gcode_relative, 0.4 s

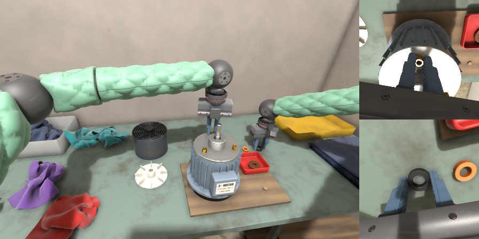R 641 -645 15, 0 0 -100, 23 97 0, 35. L 601 -338 209, 0 0 -100, -47 -88 0, 12. Camera 147 -41 567, 81 -31 -50, -36 -93 0

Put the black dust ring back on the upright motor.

T1 G91 G1 X0.0 Y0.0 Z0.0 A0.0 B0.0 C0.0 S0.4
T2 G91 G1 X0.0 Y0.0 Z0.0 A0.2 B0.0 C-23.5 S27.0
